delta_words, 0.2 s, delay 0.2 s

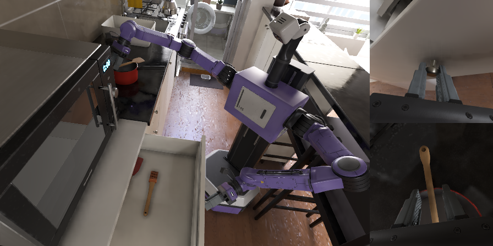R -328 571 996, -40 82 -41, -72 0 69, 40. L 184 792 346, -82 39 -41, 3 75 66, 21. Camera 856, 8 69 72, 99 -12 0

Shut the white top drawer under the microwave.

R right 2 up 31 away 3 tipaway 0 open 6 L away 1 tipaway 0 close 21
